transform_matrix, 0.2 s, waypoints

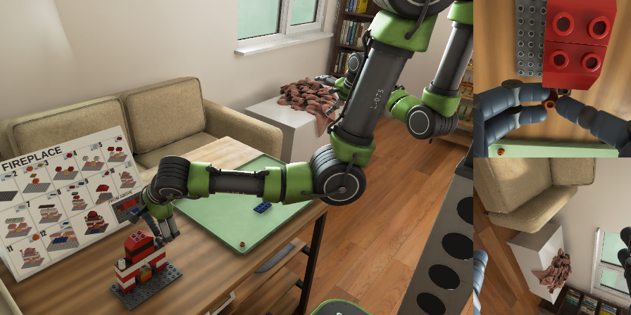R 538 -410 269, 83 -23 -50, 51 -4 86, 126, tips 0 -75 146, 12 74 147, -12 74 147. L 453 480 110, 2 -1 -100, 100 1 2, 5, tips 0 12 129, 12 -11 130, -12 -11 130. Base. Camera -146 858 751, 58 -64 -50, -72 -69 4
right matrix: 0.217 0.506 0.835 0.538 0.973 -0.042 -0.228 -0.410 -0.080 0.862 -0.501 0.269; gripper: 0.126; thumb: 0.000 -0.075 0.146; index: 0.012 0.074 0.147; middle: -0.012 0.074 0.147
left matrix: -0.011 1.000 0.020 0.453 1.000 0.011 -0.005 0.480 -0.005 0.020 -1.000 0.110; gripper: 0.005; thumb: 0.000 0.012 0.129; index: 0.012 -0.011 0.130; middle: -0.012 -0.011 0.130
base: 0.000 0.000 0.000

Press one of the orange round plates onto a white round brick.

right matrix: 0.217 0.509 0.833 0.539 0.973 -0.046 -0.226 -0.410 -0.077 0.860 -0.505 0.269
left matrix: -0.011 1.000 0.019 0.453 1.000 0.011 -0.005 0.480 -0.005 0.019 -1.000 0.103; gripper: 0.000; thumb: 0.000 0.009 0.128; index: 0.012 -0.009 0.129; middle: -0.012 -0.007 0.129
base: 0.001 -0.001 0.000
